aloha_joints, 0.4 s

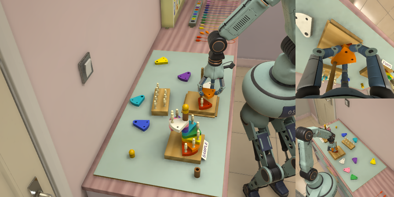R joints 99 19 122 15 41 -80, -87 -403 106, -1 -2 -100, 85 -52 0, 44, tips 0 -18 145, 19 11 145, -43 25 146. Torso joints 205. Base. Camera 905 -1017 978, -75 23 -62, 34 94 -7
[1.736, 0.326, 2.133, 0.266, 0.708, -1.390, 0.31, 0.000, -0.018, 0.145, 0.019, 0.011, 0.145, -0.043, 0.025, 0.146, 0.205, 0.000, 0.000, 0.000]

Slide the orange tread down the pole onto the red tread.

[1.722, 0.402, 2.170, 0.320, 0.591, -1.457, 0.20, 0.000, 0.003, 0.134, -0.009, -0.004, 0.128, -0.008, 0.005, 0.134, 0.205, 0.000, 0.000, 0.000]
